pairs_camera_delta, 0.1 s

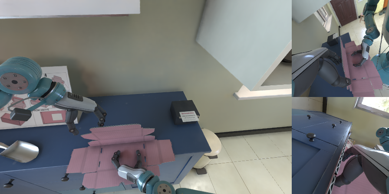R -76 252 533, -12 -33 94, -99 1 -13, 68, tips 9 6 124, 17 89 125, 4 89 125. L -191 103 407, -6 85 52, -87 21 -44, 59, tips 15 -9 124, 21 -83 126, 4 -84 125. Base. Head 10 44. Camera 1361, 0 -72 -69

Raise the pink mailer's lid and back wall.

R: position x=+2 y=+5 z=+6 rotation rx=-0.8 ry=+0.9 rz=-0.4 grip=+1 thumb thumb_x=+6 thumb_y=-1 thumb_z=+0 index index_x=+4 index_y=-1 index_z=+0 middle middle_x=+0 middle_y=+1 middle_z=+0 | L: position x=+1 y=+39 z=-18 rotation rx=-5.5 ry=+11.7 rz=+1.5 grip=-1 thumb thumb_x=+0 thumb_y=+0 thumb_z=+0 index index_x=-1 index_y=+2 index_z=-1 | base forward=+0 left=+0 turn_left=+0.0
